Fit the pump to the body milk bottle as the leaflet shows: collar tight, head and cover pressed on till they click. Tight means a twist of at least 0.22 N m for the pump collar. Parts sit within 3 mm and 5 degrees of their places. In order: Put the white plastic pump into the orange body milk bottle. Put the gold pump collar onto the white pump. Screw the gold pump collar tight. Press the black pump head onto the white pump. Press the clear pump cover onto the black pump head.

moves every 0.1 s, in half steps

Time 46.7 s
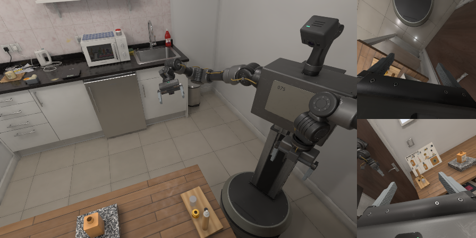C539 R489633451516519403403520488110e531646544 L604655359500600500567500426110e637576309

hold
B500500498
B500500492
B500500484
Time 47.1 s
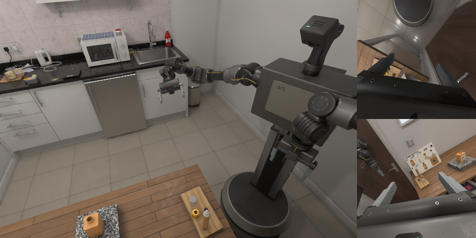C539 R489633453514519403403520490110e531646545 L603656359500600500566500425110e636576309

B501500476
R499500504 B501500468
B501500460
R500500502 B501500454
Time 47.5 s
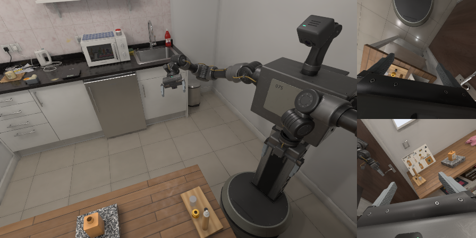C539 R490633470504519402402520500110e541646555 L594656365500600500558500418110e623576310

B502500448
R502500502 L500500502 B502500442
R500500502 B502500436
B501500431
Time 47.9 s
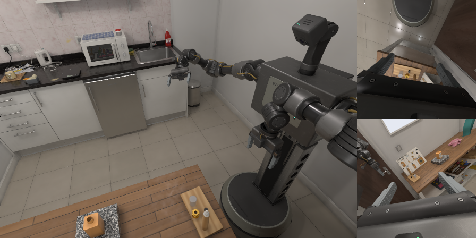C539 R497633498486519403404520517110e561646572 L580656376500600500542500409110e600576317

B502500427
R502498502 L500498502 B502500424
B502500421
B502500418
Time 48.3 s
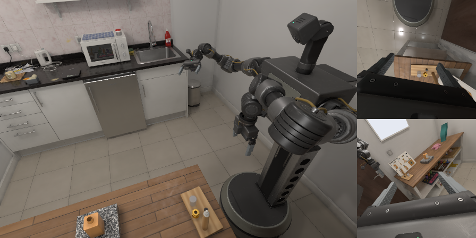C539 R513633531464519408410520539110e592646588 L565655393500600500520500402110e572576331

B502500416
B502500415
R502500502 B502500416
B503500417
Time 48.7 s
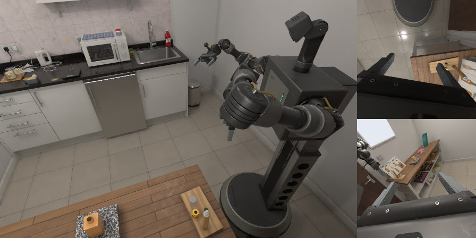C539 R539633563443519420423520560110e629646598 L555655416500600500495500400110e545576354

B503500418
B502500421
B502500424
B502500428
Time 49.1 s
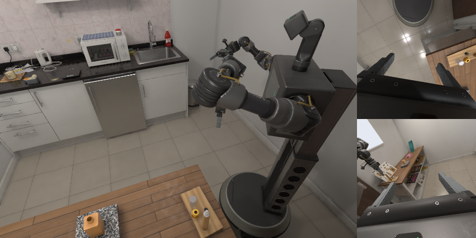C539 R569633585426519436439520577110e665646598 L550655438500600500472500404110e526576380

B502500431
L500500498 B502500438
R497498497 B502500443
B501500450
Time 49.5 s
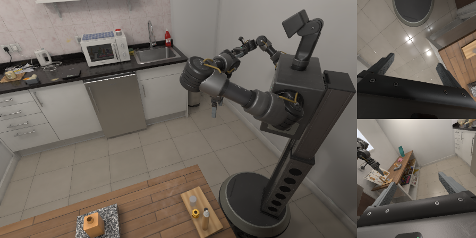C539 R595633597415519450454520586110e694646592 L550655456500600500455500411110e516576405

B501500456
B501500463
L500500498 B501500470
R498500498 B501500478
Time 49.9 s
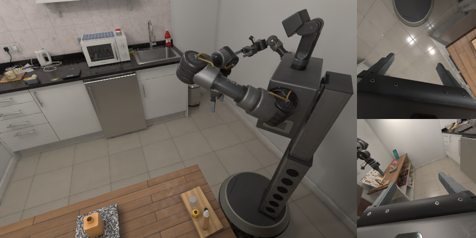C539 R611633601410519460463520591110e710646585 L552655466500600500446500416110e512576420

R496500499 B500500486
L499500496
L499500496
hold
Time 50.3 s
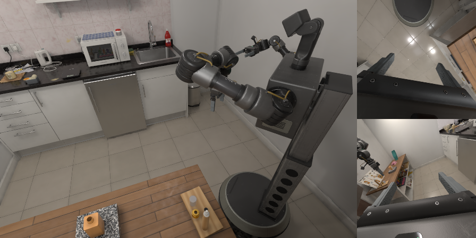C539 R614633602410519461465520591110e713646584 L552655468500600500444500417110e511576423

R498500498
hold
R500500500
hold
hold
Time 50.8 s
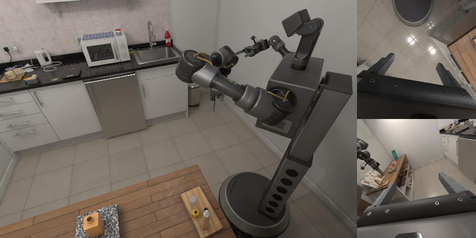C539 R613633602410519461465520591110e713646584 L552655468500600500444500417110e511576423

hold
hold
B501500500
B506500502
B513500504
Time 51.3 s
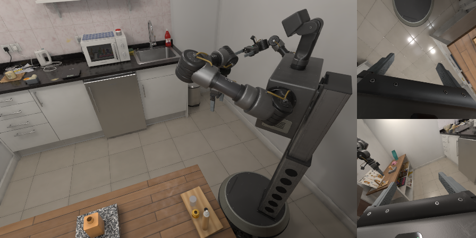C539 R612633602410518461464520591110e712646585 L551655468500600500445500417110e510576423

B520500506
B527500507
B534500509
B541500512
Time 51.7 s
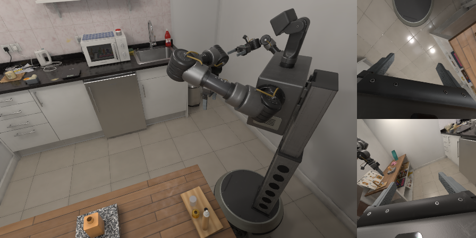C539 R597633608411519459462520590110e700646592 L539655473500600500447500415110e502576427

B547501514
B552501515
B557501516
B560501516
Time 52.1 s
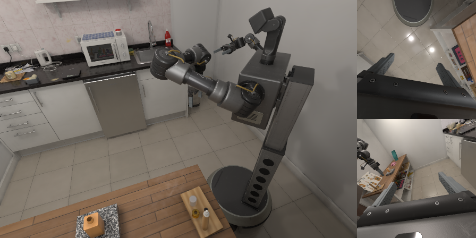C539 R569633618413519454458520588110e675646606 L519655480500600500451500413110e484576432

B566501519
B568501519
B570501520
R496500499 B571501521
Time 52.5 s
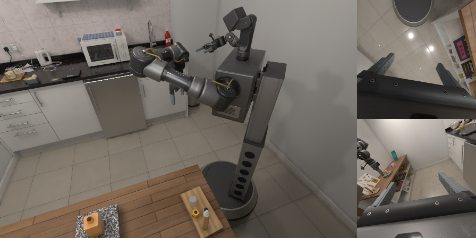C539 R534633630416519449453520586110e640646623 L491655489500600500456500410110e460576438

B573502522
L500500498 B572502521
B573501520
B571501518
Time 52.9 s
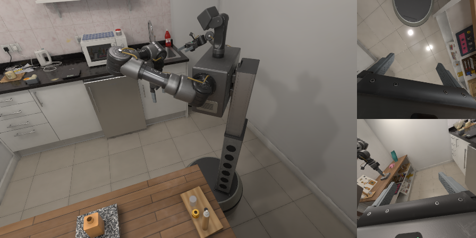C539 R496633639419519444448520583110e603646639 L462655495500600500461500408110e434576443

B569501520
B565501520
B562501519
R505498497 B559501517
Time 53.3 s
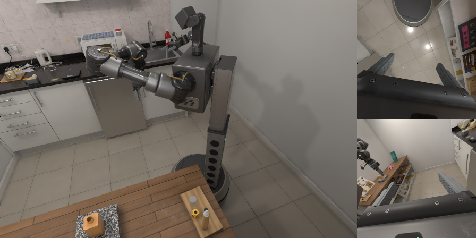C539 R461633645423519439443520579110e567646652 L436655500500600500467500406110e411576446

B553501515
B547501514
B541501512
B536501509
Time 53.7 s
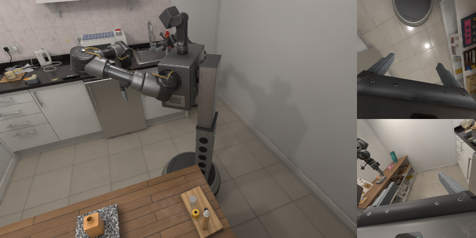C539 R437633648425519436440520577110e540646659 L417656502500600500471500404110e393576447

B530500507
B522500505
B515500504
B507500503
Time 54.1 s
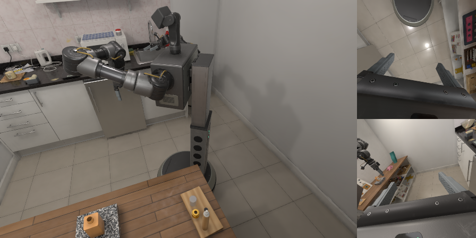C539 R427633650426519435439521576110e528646663 L409656503500600500472500404110e384576448

R506496499 B502500503
B500500506
B500500511
B500500517
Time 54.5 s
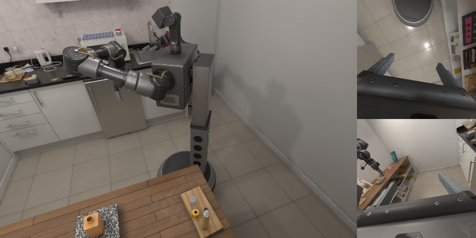C539 R424633648427519434437520575110e525646663 L410655501500600500474500403110e385576446

B501500522
R497500497 B502500526
B502500531
B502500536
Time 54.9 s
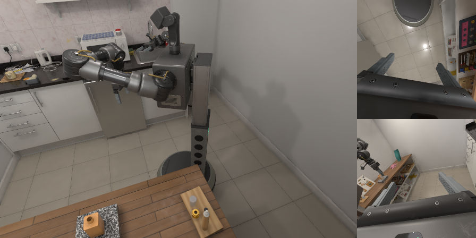C539 R411633640433519428431520569110e512646665 L410655493500600500482500402110e389576438

L500500498 B502500541
B502500545
B502501550
R500498498 B503501554
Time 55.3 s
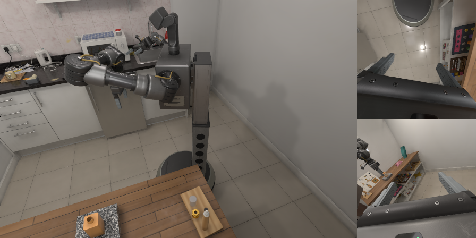C539 R393633626444519419422520559110e491646664 L412655480500600500496500400110e399576423

R500498498 B503501558
B503501561
R500500498 B503501565
B504501569
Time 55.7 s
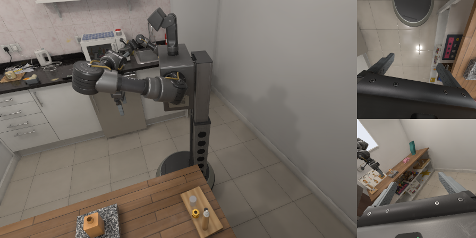C539 R371633603460519410412520543110e461646659 L417655463500600500515500401110e415576405

L502500498 B504501572
R500500498 B504501575
B504501577
B504501579
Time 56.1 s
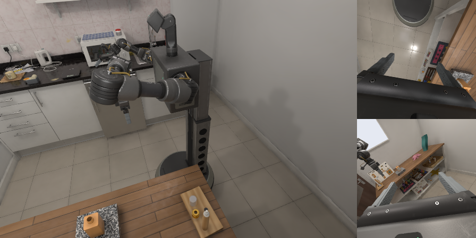C539 R351633570482519403405520522110e427646646 L428656444500600500537500407110e439576387

B504501582
B504501583
B504501584
B504501586
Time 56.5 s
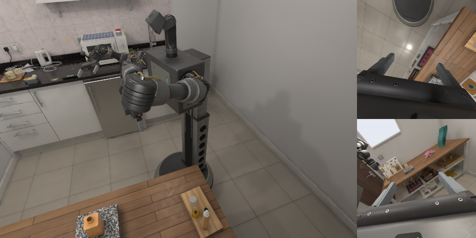C539 R339633530506519402402520498110e393646622 L445656427500600500559500419110e469576375

B504501587
B504501588
R502498498 B504501588
B504501586
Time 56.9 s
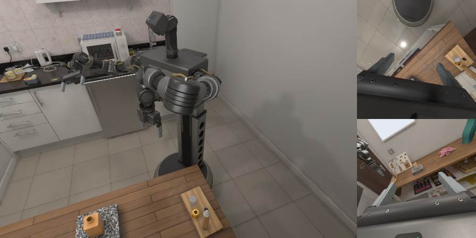C539 R337633485532519407406520472110e366646589 L466656414500600500578500438110e503576370

B504501586
B504501584
R500500502 B504501584
B504501583
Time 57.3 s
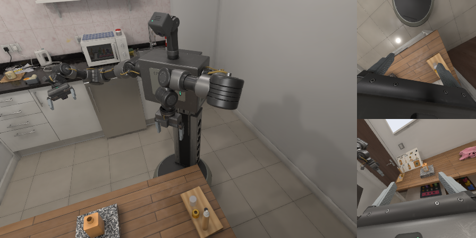C539 R347633444554519418416520449110e348646551 L490656408500600500592500460110e537576374

B504501581
B504501578
B503501577
B503501575
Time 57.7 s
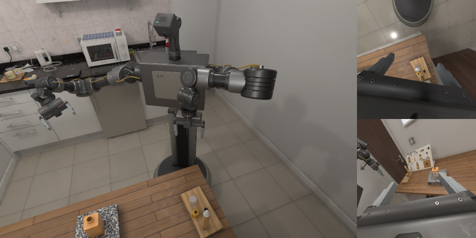C539 R364633408572519433431520431110e340646512 L512656407500600500598500482110e566576386

B503501571
B503501570
B503501566
R500500502 B503501562
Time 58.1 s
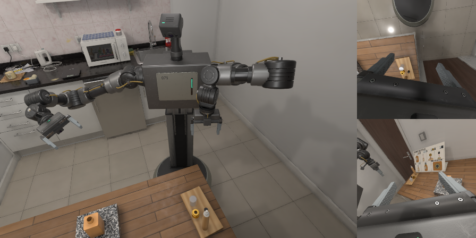C539 R386633382584519449446520418110e342646478 L531656411500600500600500503110e588576401

B502501558
B502501554
R498498502 B502501550
B502501546
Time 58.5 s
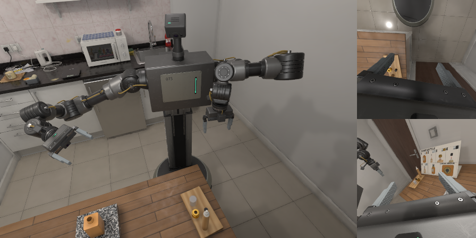C539 R407633365591519463460520411110e348646451 L545655416500600500598500519110e604576417

B502501540
B501501536
R498500502 B501501530
L498498500 B501501526
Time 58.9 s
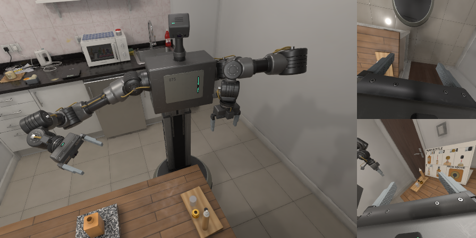C539 R421633356594519473469520407110e354646435 L554655421500600500596500529110e612576428

B501501521
B500502516
R498500500 L498500500 B500502512
L498500500
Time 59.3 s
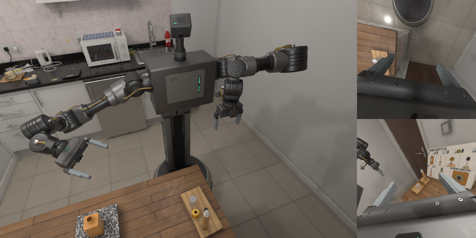C539 R427633353595519477473520406110e358646427 L557655423500600500594500533110e616576434

hold
hold
hold
hold
R504500499500500500460 B500500500
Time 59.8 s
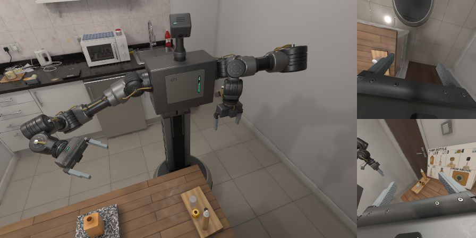C539 R427633353595519477473520406110e358646427 L557655423500600500595500533110e616576434

R524508497499504506460
R549520491501510512460
R579532485502516518460
R600540481501518522460
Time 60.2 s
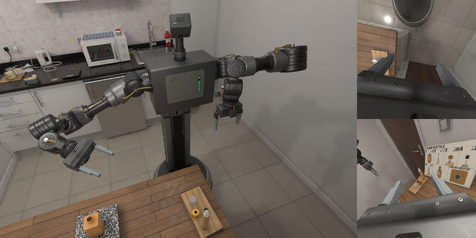C539 R436637351592526471466518408068e359648425 L556655423500600500595500533110e616576434

R614546478501520524463
R618548479504522526500e529492436
R614546480505522525500e547498416
R612546480505522525500e574508396
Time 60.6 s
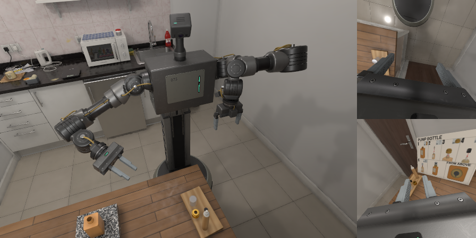C539 R459646347581542460451513414031e365647413 L557655423500600500594500533110e616576434

R614546478507522525500e594512386
R618546479509522525500e607488379
R619544481510520527500e611456380
R619546481510520527500e621438386
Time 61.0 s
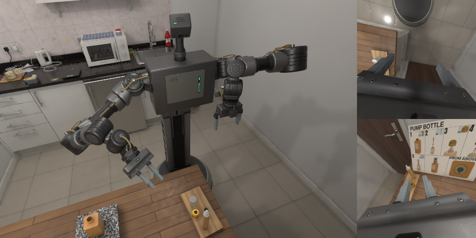C539 R482656342567558452437509423031e385645390 L557655423500600500595500533110e616576434

R617546481512520526500e631426394
R617546483513520524500e644418408
R615544483513520524500e651410423
R611544484515520523500e657406442
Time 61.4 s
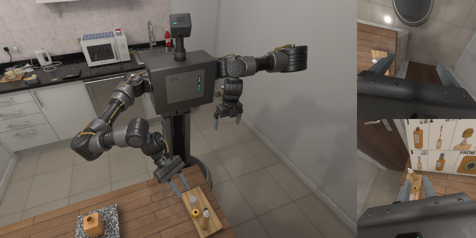C539 R503664339552570450428504431031e413630371 L557655423500600500595500533110e616576434

R597538485514518519500e643416463
R581530489512514516500e620430478
R560524491508510510500e592448490 Le500500500
R541514493506508507500e567462496
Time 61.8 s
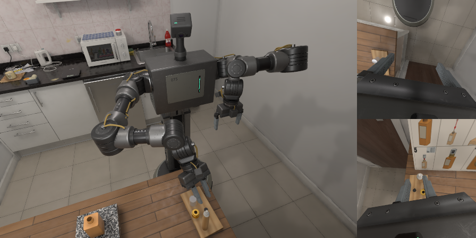C539 R524672336536580453420500440031e438615366 L557655423500600500595500533110e616576434

R520510498e536476498
R508502500502502502500e516488499
hold
hold
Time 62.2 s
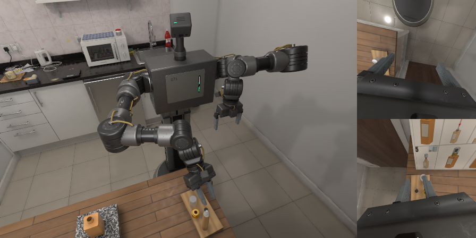C539 R526673336533582453419500442031e443612366 L557655423500600500595500533110e616576434

hold
hold
R498508482
R495518466498498500500
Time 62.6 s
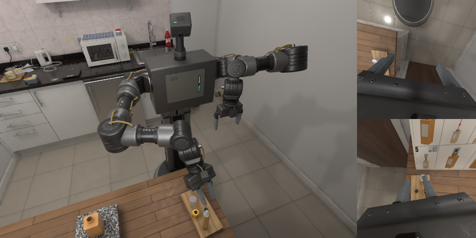C539 R526674335533582453419500442031e443613366 L557655423500600500595500533110e616576433

R492534465
R494544473
R497544484
R499538496
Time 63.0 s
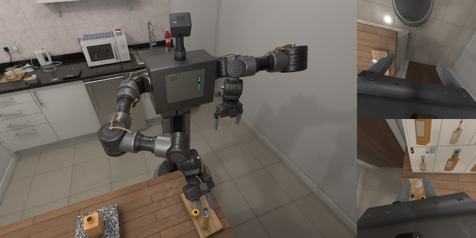C539 R525682329533582453419499441031e442618366 L557655423500600500595500533110e616576433

R502528502
R500522502500500498477
R500512500
hold
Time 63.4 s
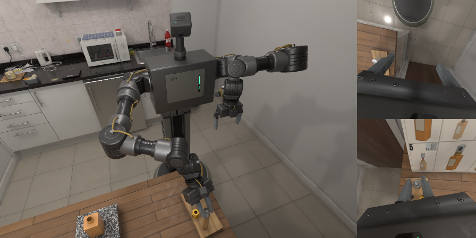C539 R525687329534582453419500441017e441622366 L557655423500600500595500533110e616576433

R500502500
hold
hold
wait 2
R500476502
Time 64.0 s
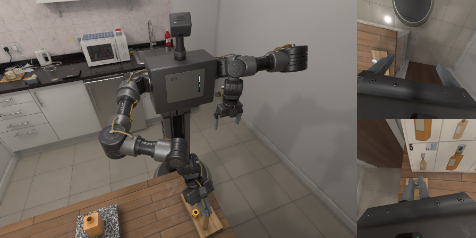C539 R525687329534581453419500441013e441622366 L557655423500600500595500533110e616576433

R500448502502500502500
R500412502
R500394502
R502388502e507416503
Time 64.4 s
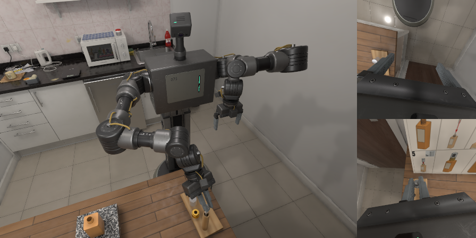C539 R525672329534582454419500441013e441612366 L557655423500600500595500533110e616576433

R500394500e508404509
R500412500e503412512
R494436499e501430512
R472462496500506500500e484450510
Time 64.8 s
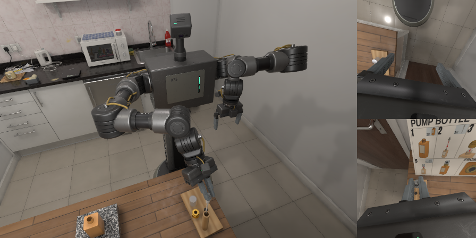C539 R525654329533582454419500441012e442595368 L557655423500600500595500533110e616576434

R443486492500514500500e459466509
R406498490500522500500e432478508
R381500487500526500500e421468515
R364500486500530500500e410472519
